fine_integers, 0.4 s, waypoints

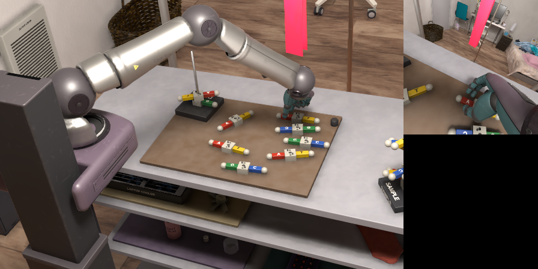R 640 -298 47, -1 31 -95, 100 4 0, 26, tips 15 26 124, 24 68 125, 6 67 126, -10 40 66, -21 39 59. Base. Camera -837 -837 1176, 69 40 -60, 42 -90 -12
63977,-29765,4697,-20042,-20930,-3195,2618,1474,2634,12414,2368,6767,12528,633,6736,12554,-994,4042,6608,-2089,3944,5945,0,0,0

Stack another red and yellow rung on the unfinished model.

63922,-29832,3124,-19975,-20931,-3182,1092,1484,3284,12415,2371,5872,12535,634,5663,12565,-1000,4063,6603,-2124,3908,5882,-26,-64,-3
